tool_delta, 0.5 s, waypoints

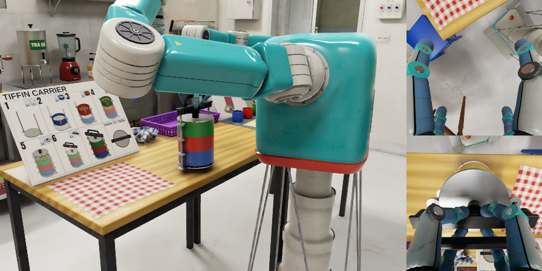R -25 252 1185, -1 100 0, -99 -1 -11, 26, tips 0 -19 121, 20 0 122, 0 21 122, -22 0 122. L -112 145 839, 0 100 1, 40 -1 92, 126, tips 0 73 123, 73 0 123, 0 -73 123, -73 0 123. Base. Camera 469, 0 29 96, 100 0 0

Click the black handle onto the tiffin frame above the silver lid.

R341377484500500500485t500533473i456502457m500455456r545500457 L499500500 B500500500
